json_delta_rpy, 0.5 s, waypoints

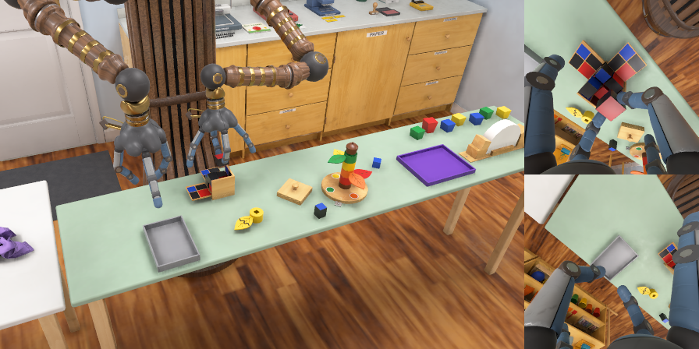R 748 -332 266, 0 0 -100, 1 100 0, 38, tips 0 -29 178, 143 0 160, 0 29 179, -146 0 158. L 552 -33 128, 23 1 -97, -97 1 -23, 35, tips 0 27 178, 115 0 177, 0 -28 178, -117 0 177. Base. Camera 1811 -500 1080, -71 35 -61, 42 91 4

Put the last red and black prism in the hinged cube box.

{"right": {"position": {"x": -0.1, "y": 0.6, "z": 0.7}, "rotation": {"roll": 0.2, "pitch": -0.1, "yaw": -0.5}, "grip": 0.19, "thumb": {"thumb_x": 0.0, "thumb_y": -0.1, "thumb_z": 0.0}, "index": {"index_x": 3.9, "index_y": 0.0, "index_z": -3.9}, "middle": {"middle_x": 0.0, "middle_y": -0.6, "middle_z": 0.0}, "ring": {"ring_x": -0.4, "ring_y": 0.0, "ring_z": 0.2}}, "left": {"position": {"x": 0.9, "y": -9.0, "z": 1.2}, "rotation": {"roll": -0.5, "pitch": -0.3, "yaw": -0.2}, "grip": 0.10, "thumb": {"thumb_x": 0.0, "thumb_y": -7.3, "thumb_z": -3.4}, "index": {"index_x": 0.1, "index_y": 0.0, "index_z": -0.1}, "middle": {"middle_x": 0.0, "middle_y": 10.8, "middle_z": -4.6}, "ring": {"ring_x": 0.5, "ring_y": 0.0, "ring_z": 0.2}}, "base": {"forward": 0.4, "left": 0.3, "turn_left": 0.0}}
